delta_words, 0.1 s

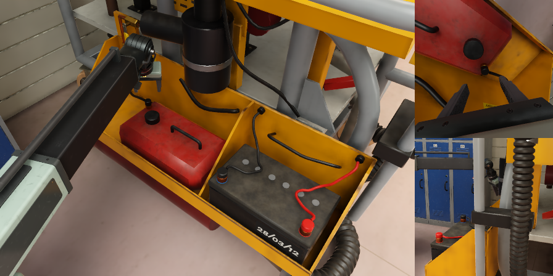R -212 765 974, -7 90 42, -100 -4 -9, 70. Camera 1008, 0 72 69, 100 0 0

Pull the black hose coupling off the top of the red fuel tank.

R left 8 away 19 ccw 5 tipright 2
